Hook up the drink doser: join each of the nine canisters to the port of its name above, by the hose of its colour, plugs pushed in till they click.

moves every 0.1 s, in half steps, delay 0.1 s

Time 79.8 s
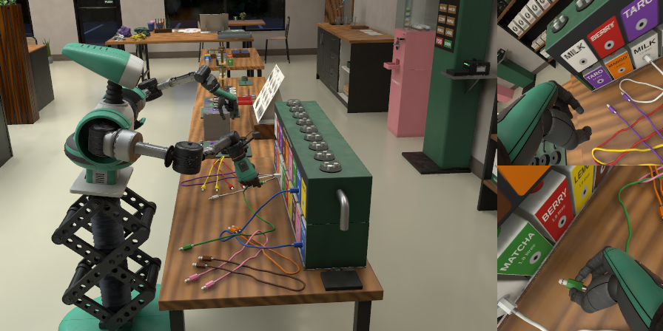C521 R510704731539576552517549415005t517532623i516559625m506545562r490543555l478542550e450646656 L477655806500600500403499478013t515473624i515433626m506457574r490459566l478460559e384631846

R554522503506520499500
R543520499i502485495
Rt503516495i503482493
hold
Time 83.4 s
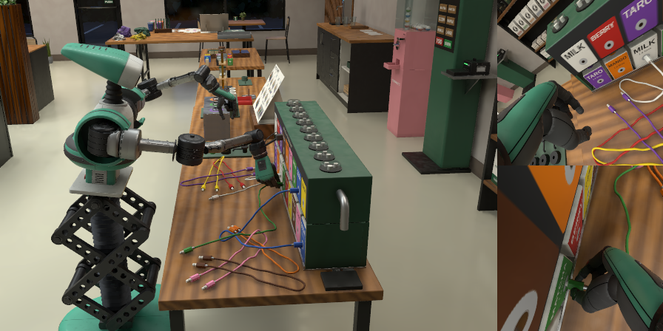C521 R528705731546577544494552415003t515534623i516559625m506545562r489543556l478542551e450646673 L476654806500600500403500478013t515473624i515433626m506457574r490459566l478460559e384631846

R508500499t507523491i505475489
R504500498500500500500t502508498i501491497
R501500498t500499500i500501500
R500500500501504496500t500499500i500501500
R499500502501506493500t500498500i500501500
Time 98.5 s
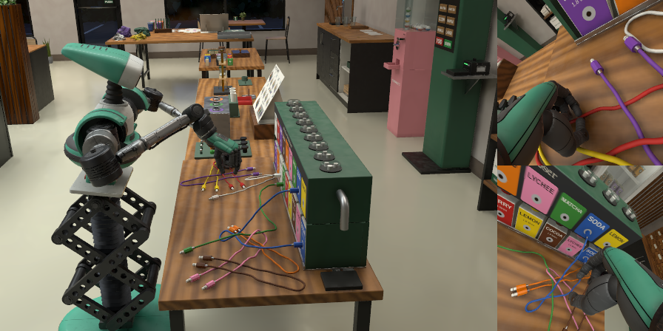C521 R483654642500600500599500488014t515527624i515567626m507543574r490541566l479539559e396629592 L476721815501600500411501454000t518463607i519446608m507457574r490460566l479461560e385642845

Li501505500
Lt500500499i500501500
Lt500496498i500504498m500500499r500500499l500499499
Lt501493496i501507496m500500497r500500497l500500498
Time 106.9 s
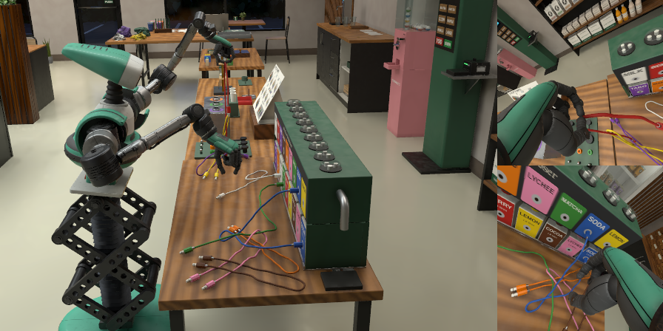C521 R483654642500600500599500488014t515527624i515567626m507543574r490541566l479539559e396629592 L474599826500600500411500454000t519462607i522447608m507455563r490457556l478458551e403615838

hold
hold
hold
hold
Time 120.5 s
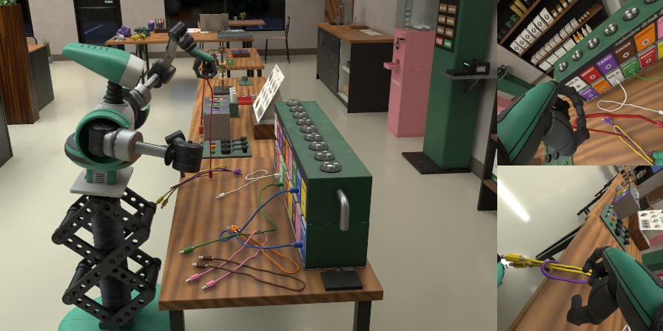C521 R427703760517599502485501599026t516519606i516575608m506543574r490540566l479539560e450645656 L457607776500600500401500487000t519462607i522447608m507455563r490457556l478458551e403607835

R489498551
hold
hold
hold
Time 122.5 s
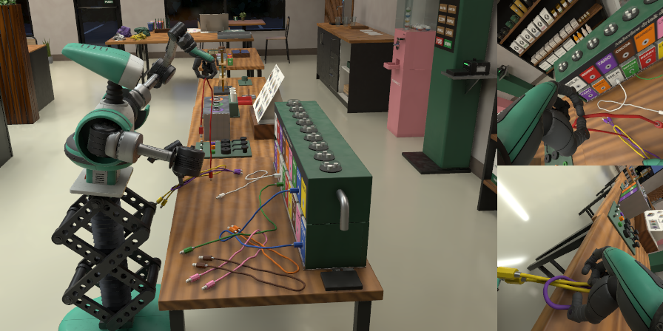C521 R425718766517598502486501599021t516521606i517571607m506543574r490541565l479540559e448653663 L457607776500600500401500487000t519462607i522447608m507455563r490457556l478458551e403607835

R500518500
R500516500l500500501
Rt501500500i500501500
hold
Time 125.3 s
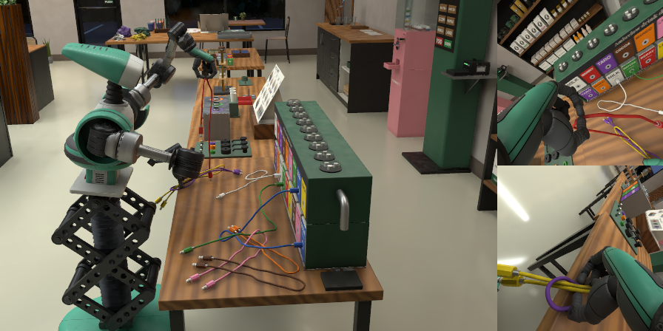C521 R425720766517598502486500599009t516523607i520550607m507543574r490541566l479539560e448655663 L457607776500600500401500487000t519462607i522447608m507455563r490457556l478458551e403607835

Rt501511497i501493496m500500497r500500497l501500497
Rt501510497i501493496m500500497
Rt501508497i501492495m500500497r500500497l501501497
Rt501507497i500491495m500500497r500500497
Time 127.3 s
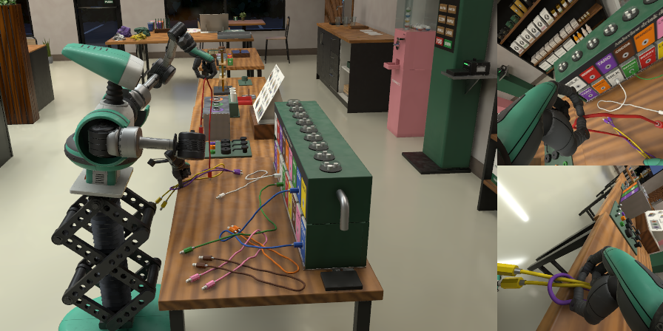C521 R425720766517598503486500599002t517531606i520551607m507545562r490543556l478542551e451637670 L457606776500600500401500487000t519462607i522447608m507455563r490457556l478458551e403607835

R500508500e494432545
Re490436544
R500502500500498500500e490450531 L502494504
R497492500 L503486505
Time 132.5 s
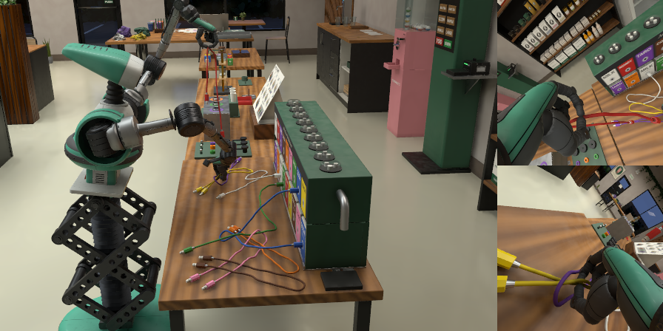C521 R468713768506597526453480586000t518534606i520550609m507545562r490543556l478542551e449620677 L457582820500600500401500486000t519462607i522447608m507455563r490457556l478458551e392603838

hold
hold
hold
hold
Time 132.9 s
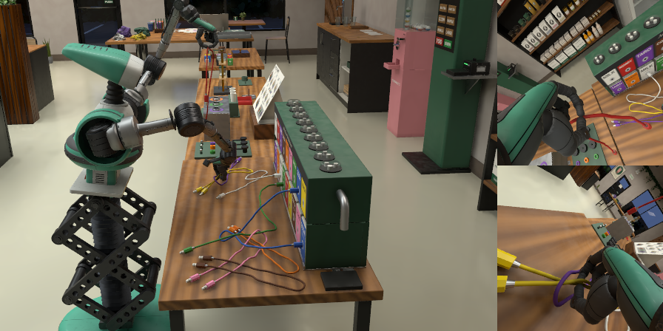C521 R468713768506597526453480586000t518534606i520550609m507545562r490543556l478542551e449620677 L457582820500600500401500486000t519462607i522447608m507455563r490457556l478458551e392603838

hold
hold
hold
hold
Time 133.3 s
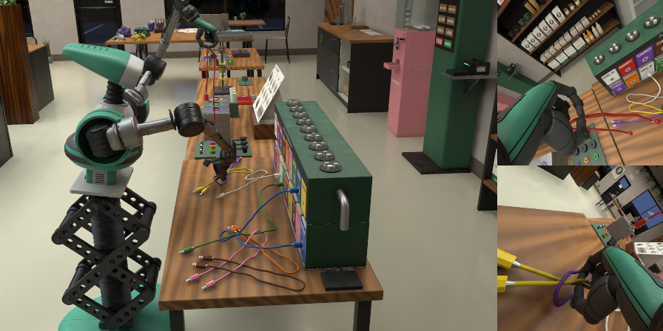C521 R468713768506597526453480586000t518534606i520550609m507545562r490543556l478542551e449620677 L457582820500600500401500486000t519462607i522447608m507455563r490457556l478458551e392603838

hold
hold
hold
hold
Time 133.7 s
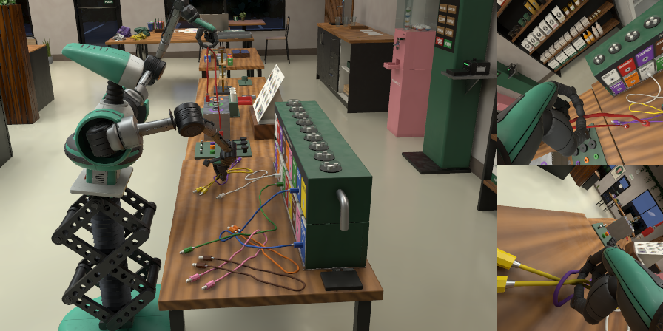C521 R468713768506597526453480586000t518534606i520550609m507545562r490543556l478542551e449620677 L457582820500600500401500486000t519462607i522447608m507455563r490457556l478458551e392603838

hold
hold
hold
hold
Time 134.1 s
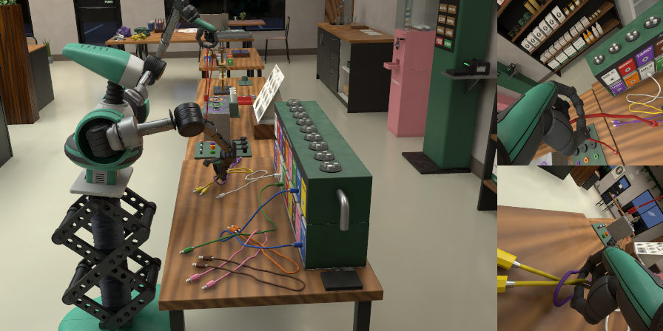C521 R468713768506597526453480586000t518534606i520550609m507545562r490543556l478542551e449620677 L457582820500600500401500486000t519462607i522447608m507455563r490457556l478458551e392603838

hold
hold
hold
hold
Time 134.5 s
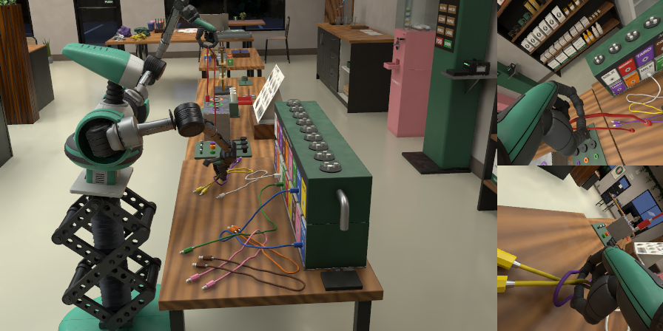C521 R468713768506597526453480586000t518534606i520550609m507545562r490543556l478542551e449620677 L457582820500600500401500486000t519462607i522447608m507455563r490457556l478458551e392603838

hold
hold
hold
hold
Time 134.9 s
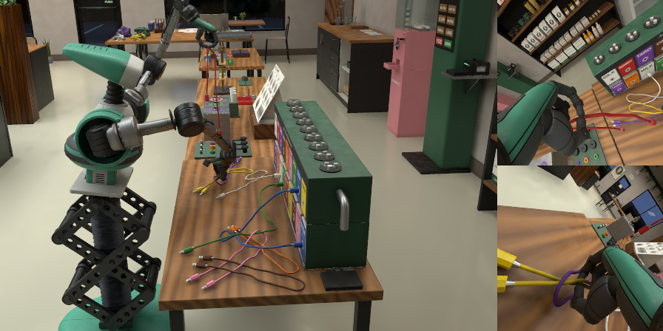C521 R468713768506597526453480586000t518534606i520550609m507545562r490543556l478542551e449620677 L457582820500600500401500486000t519462607i522447608m507455563r490457556l478458551e392603838

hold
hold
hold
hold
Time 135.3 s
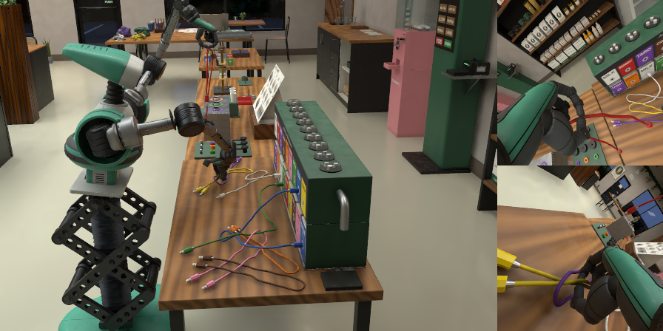C521 R468713768506597526453480586000t518534606i520550609m507545562r490543556l478542551e449620677 L457582820500600500401500486000t519462607i522447608m507455563r490457556l478458551e392603838

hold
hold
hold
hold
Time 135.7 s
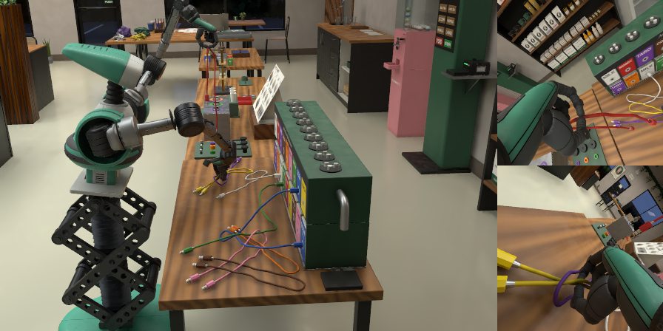C521 R468713768506597526453480586000t518534606i520550609m507545562r490543556l478542551e449620677 L457582820500600500401500486000t519462607i522447608m507455563r490457556l478458551e392603838

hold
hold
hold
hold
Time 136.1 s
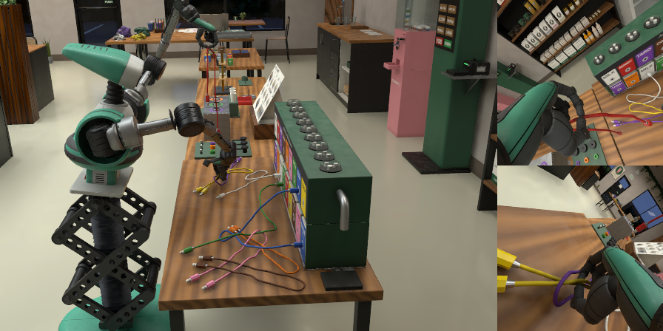C521 R468713768506597526453480586000t518534606i520550609m507545562r490543556l478542551e449620677 L457582820500600500401500486000t519462607i522447608m507455563r490457556l478458551e392603838

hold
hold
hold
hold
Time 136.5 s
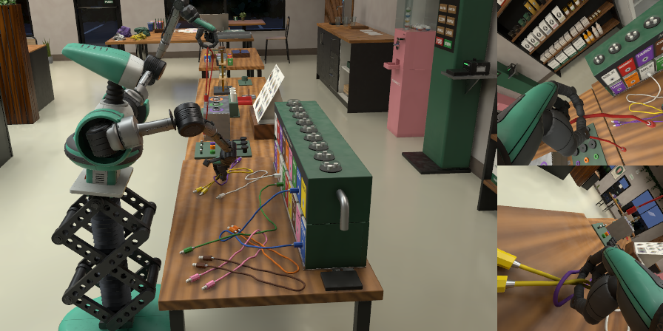C521 R468713768506597526453480586000t518534606i520550609m507545562r490543556l478542551e449620677 L457582820500600500401500486000t519462607i522447608m507455563r490457556l478458551e392603838

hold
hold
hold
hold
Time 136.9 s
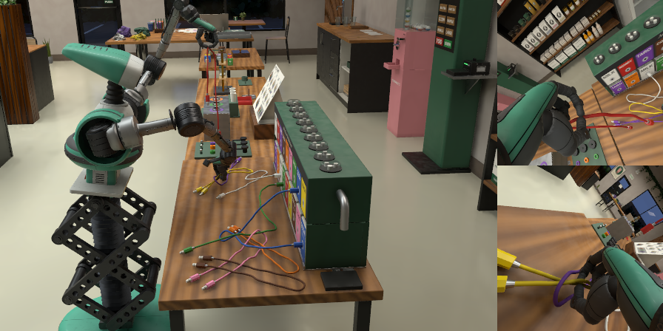C521 R468713768506597526453480586000t518534606i520550609m507545562r490543556l478542551e449620677 L457582820500600500401500486000t519462607i522447608m507455563r490457556l478458551e392603838

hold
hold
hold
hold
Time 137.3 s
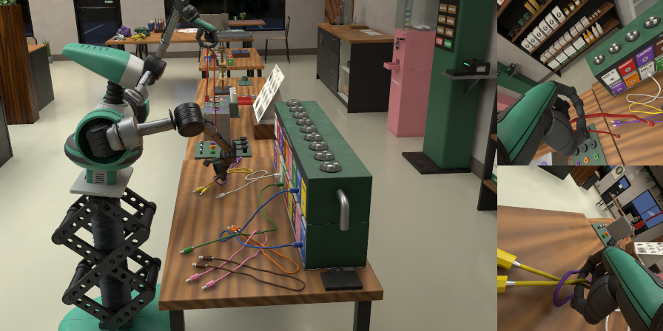C521 R468713768506597526453480586000t518534606i520550609m507545562r490543556l478542551e449620677 L457582820500600500401500486000t519462607i522447608m507455563r490457556l478458551e392603838

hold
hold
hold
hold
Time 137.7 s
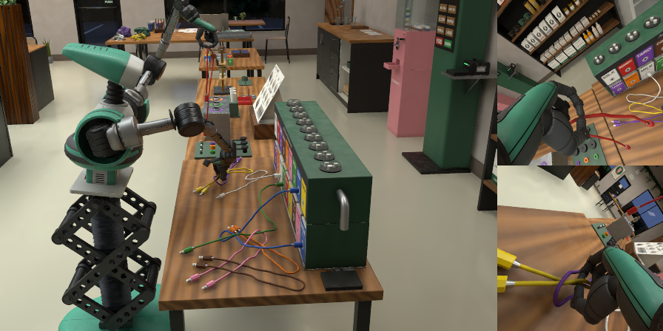C521 R468713768506597526453480586000t518534606i520550609m507545562r490543556l478542551e449620677 L457582820500600500401500486000t519462607i522447608m507455563r490457556l478458551e392603838

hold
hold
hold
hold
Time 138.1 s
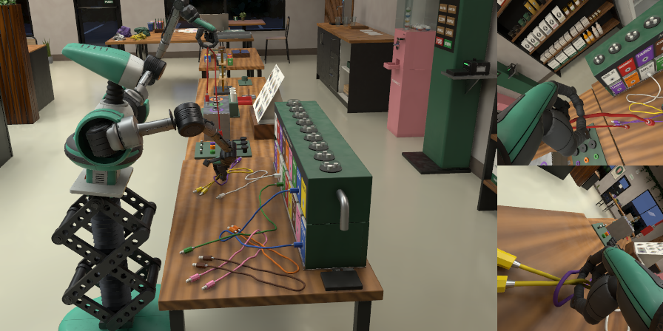C521 R468713768506597526453480586000t518534606i520550609m507545562r490543556l478542551e449620677 L457582820500600500401500486000t519462607i522447608m507455563r490457556l478458551e392603838

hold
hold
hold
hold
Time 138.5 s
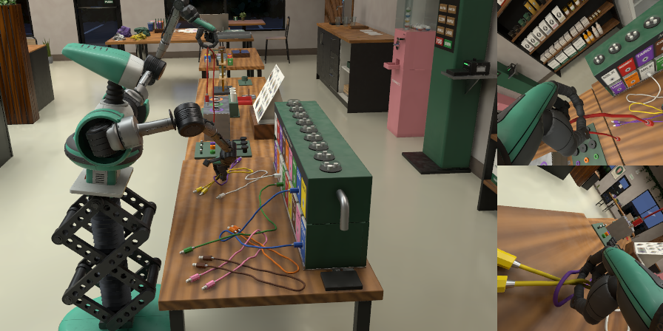C521 R468713768506597526453480586000t518534606i520550609m507545562r490543556l478542551e449620677 L457582820500600500401500486000t519462607i522447608m507455563r490457556l478458551e392603838

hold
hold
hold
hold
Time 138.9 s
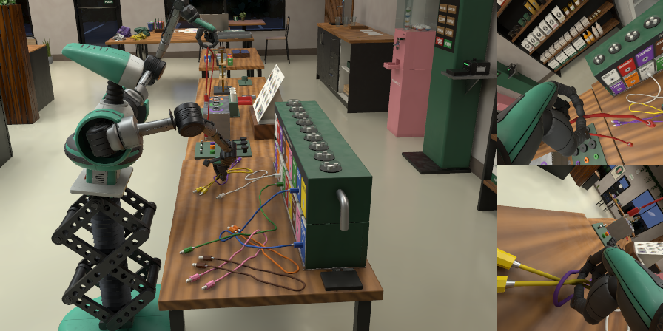C521 R468713768506597526453480586000t518534606i520550609m507545562r490543556l478542551e449620677 L457582820500600500401500486000t519462607i522447608m507455563r490457556l478458551e392603838

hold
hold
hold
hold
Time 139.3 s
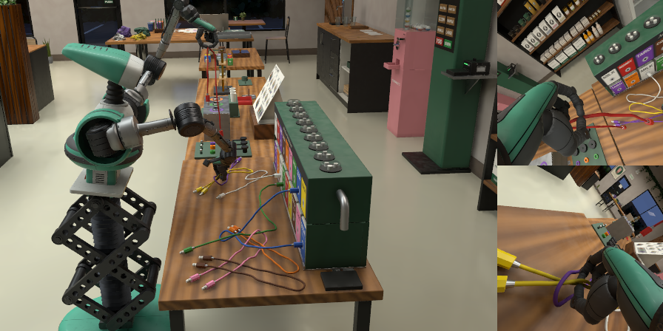C521 R468713768506597526453480586000t518534606i520550609m507545562r490543556l478542551e449620677 L457582820500600500401500486000t519462607i522447608m507455563r490457556l478458551e392603838

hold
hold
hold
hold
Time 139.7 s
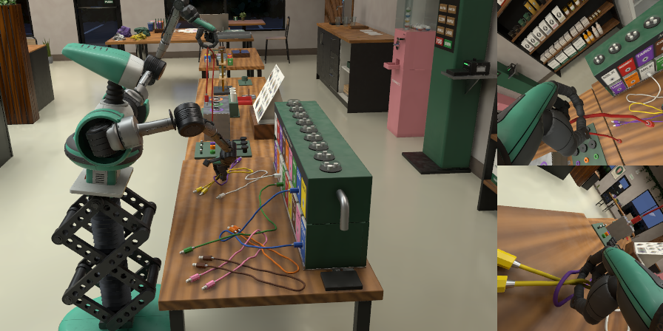C521 R468713768506597526453480586000t518534606i520550609m507545562r490543556l478542551e449620677 L457582820500600500401500486000t519462607i522447608m507455563r490457556l478458551e392603838

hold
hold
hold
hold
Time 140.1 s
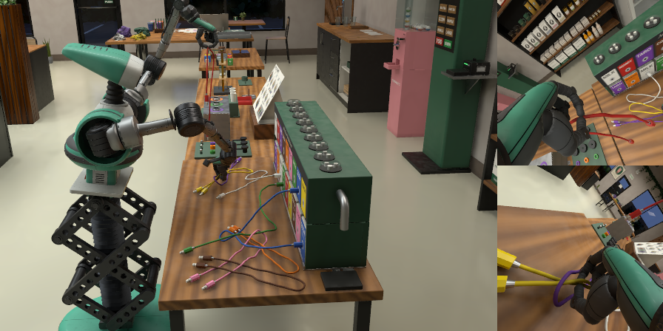C521 R468713768506597526453480586000t518534606i520550609m507545562r490543556l478542551e449620677 L457582820500600500401500486000t519462607i522447608m507455563r490457556l478458551e392603838

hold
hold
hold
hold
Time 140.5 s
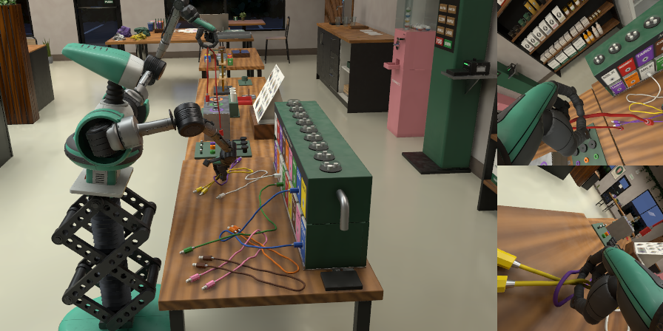C521 R468713768506597526453480586000t518534606i520550609m507545562r490543556l478542551e449620677 L457582820500600500401500486000t519462607i522447608m507455563r490457556l478458551e392603838

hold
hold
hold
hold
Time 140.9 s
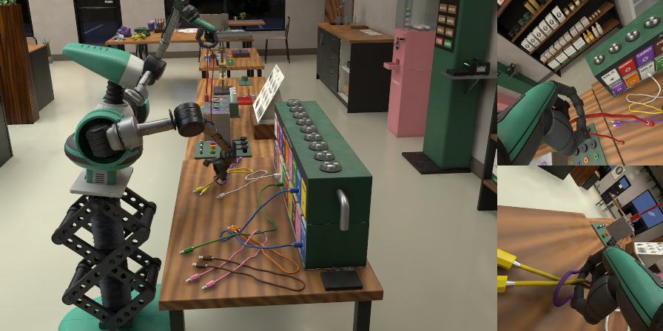C521 R468713768506597526453480586000t518534606i520550609m507545562r490543556l478542551e449620677 L457582820500600500401500486000t519462607i522447608m507455563r490457556l478458551e392603838

Rt500502499i501493495m500500502r500499501l500500501
Rt498491506i498509504m500499505r500498503l500500503
Rt496479509i496528507m500500508r500499505l501498507
Ri496533507m500497509r500498506l501498505
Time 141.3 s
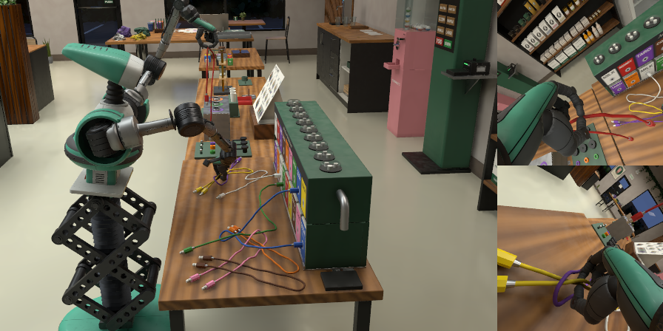C521 R468713768506597526453480586010t516527611i518559613m507544567r490542559l478541554e449620677 L457582820500600500401500486000t519462607i522447608m507455563r490457556l478458551e392603838

Rt498482505i497527504m500499507r500499504l500499503
Ri499512500r500500502l500500502
R498486499i500503500r500500502l500500502
R498468496
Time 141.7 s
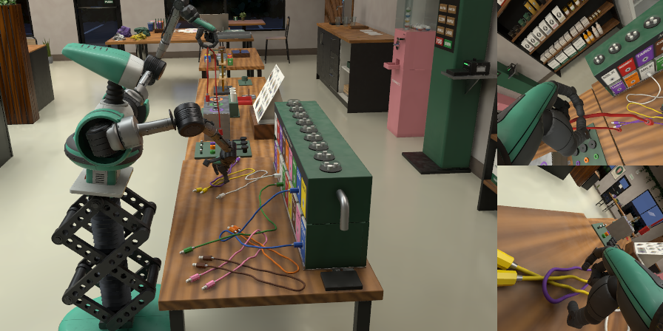C521 R468711767506596526453480586040t514509616i515585616m507543574r490541563l479540558e449620677 L457582820500600500401500486000t519462607i522447608m507455563r490457556l478458551e392603838

R495450491r500500502
R490438484r500500502l500500501
R487432479e485438477
R483434473r500499501l500499501e482436472
